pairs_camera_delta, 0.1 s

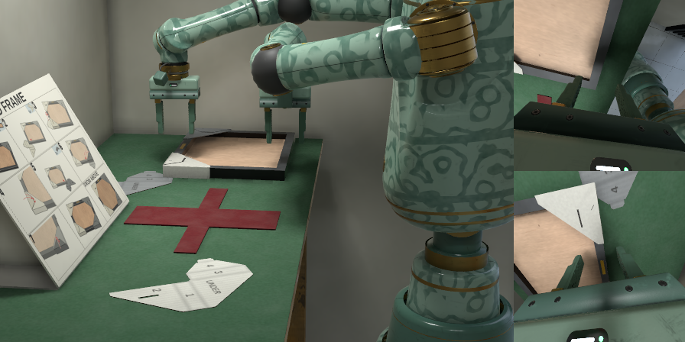R -187 -99 1986, 1 96 29, -100 -1 5, 60. L 63 -74 1899, 1 95 30, 100 1 -6, 60. Base. Camera 570, 0 -96 -29

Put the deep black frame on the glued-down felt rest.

R: position x=+1 y=-1 z=-1 rotation rx=+0.1 ry=+0.0 rz=+0.0 | L: position x=+1 y=+0 z=-1 rotation rx=+0.1 ry=+0.0 rz=+0.0 | base forward=+14 left=-41 turn_left=-1.9
